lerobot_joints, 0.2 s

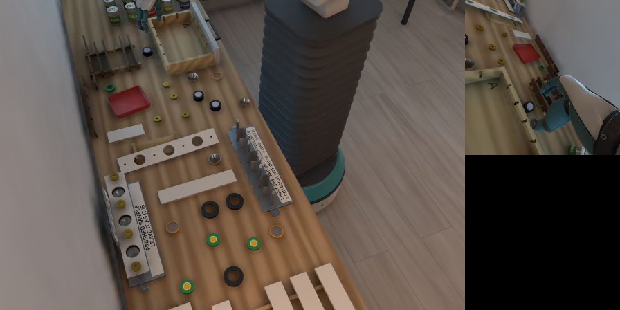R joints 4 51 109 55 -67 -5, 462 -403 138, 2 -2 -100, 94 33 2, 62, tips 15 8 124, 24 84 125, 6 86 125, -10 40 67, -21 39 60. Torso joints 407. Base. Camera 1005 916 1158, -34 -49 -80, -82 57 0
{"j1.pos": 3.8, "j2.pos": 51.1, "j3.pos": 109.0, "j4.pos": 54.8, "j5.pos": -67.1, "j6.pos": -5.0, "grip.pos": 65, "thumb_x.pos": 15.1, "thumb_y.pos": 8.0, "thumb_z.pos": 124.4, "index_x.pos": 23.7, "index_y.pos": 84.4, "index_z.pos": 125.4, "middle_x.pos": 5.8, "middle_y.pos": 86.0, "middle_z.pos": 125.4, "ring_x.pos": -9.8, "ring_y.pos": 39.9, "ring_z.pos": 66.6, "little_x.pos": -21.0, "little_y.pos": 38.7, "little_z.pos": 60.0, "t1.pos": 407.1, "forward.pos": 0.0, "left.pos": 0.0, "turn_left.pos": 0.0}

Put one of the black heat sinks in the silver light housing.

{"j1.pos": 8.0, "j2.pos": 50.0, "j3.pos": 103.9, "j4.pos": 62.2, "j5.pos": -69.4, "j6.pos": -20.4, "grip.pos": 55, "thumb_x.pos": 15.1, "thumb_y.pos": 10.0, "thumb_z.pos": 124.4, "index_x.pos": 23.7, "index_y.pos": 83.4, "index_z.pos": 125.4, "middle_x.pos": 5.8, "middle_y.pos": 83.0, "middle_z.pos": 125.4, "ring_x.pos": -9.8, "ring_y.pos": 39.9, "ring_z.pos": 65.5, "little_x.pos": -20.7, "little_y.pos": 38.7, "little_z.pos": 59.8, "t1.pos": 407.1, "forward.pos": -0.1, "left.pos": 0.2, "turn_left.pos": 0.0}
